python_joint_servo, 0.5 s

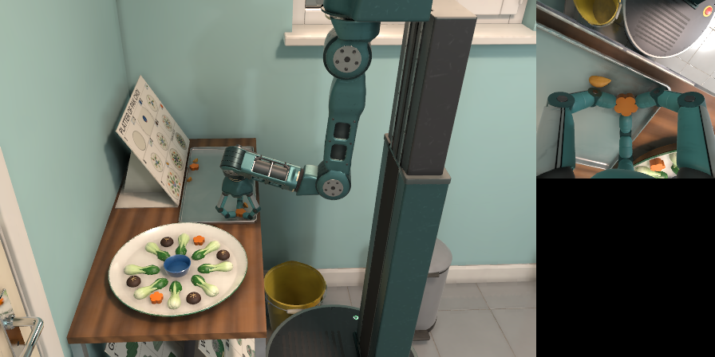R joints 9 -5 110 -40 -98 -103, 338 -113 3, 0 0 -100, 7 100 0, 27, tips 0 -23 136, 21 12 136, -16 9 135. Torso joints 690. Base. Camera 300 1148 935, -3 -84 -54, -100 3 1
arm.servo_j([0.158, -0.086, 1.914, -0.706, -1.714, -1.804])
arm.gripper.move(0.027)
arm.move_thumb(0.000, -0.023, 0.136)
arm.move_index(0.021, 0.012, 0.136)
arm.move_middle(-0.016, 0.009, 0.135)
torso.move(0.690)
base.move(0.000, 0.000, 0.000)

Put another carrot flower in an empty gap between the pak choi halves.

arm.servo_j([0.157, -0.050, 2.090, -0.739, -1.875, -1.947])
arm.gripper.move(0.023)
arm.move_thumb(0.000, -0.022, 0.136)
arm.move_index(0.019, 0.011, 0.135)
arm.move_middle(-0.015, 0.008, 0.135)
